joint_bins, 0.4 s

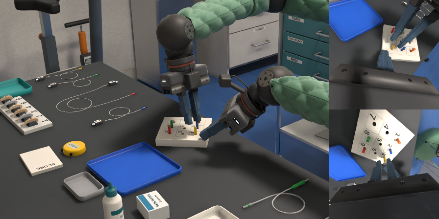R joints -41 97 44 101 109 -85 -67, 654 -627 862, 3 26 -97, -99 12 0, 15. L joints 88 -16 -91 81 -131 53 -127, 656 -580 835, 42 -65 -64, -84 -55 0, 0. Torso joints 452. Camera 1460 252 1437, -58 -70 -42, -75 65 -6

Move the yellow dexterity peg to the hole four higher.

125 127 125 131 126 135 129 35 128 128 128 128 128 128 128 0 128
